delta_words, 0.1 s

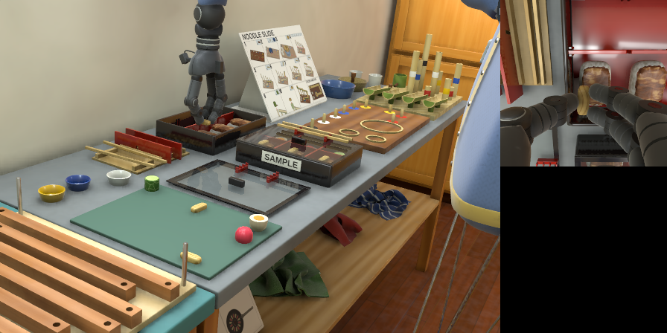R -89 426 1499, 0 100 -1, 59 1 81, 11, tips 0 -18 176, 15 15 178, -15 16 178. Camera 520, 3 35 94, 100 -8 0

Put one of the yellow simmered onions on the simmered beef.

R right 6 down 8 away 19 tipaway 1 ccw 3 close 3t500502499i500499500m500499500
